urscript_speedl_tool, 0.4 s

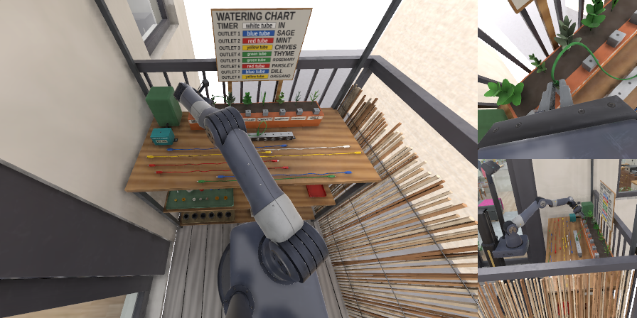R -152 534 741, 32 71 62, 89 0 -46, 12. Base. Camera 697, 0 81 58, 100 0 0

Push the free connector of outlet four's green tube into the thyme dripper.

speedl(in_tool([-0.022, 0.007, 0.021, 0.00, 0.00, 0.00]), a=5)
rq_move(255)
set_base([0.000, 0.000, 0.000])
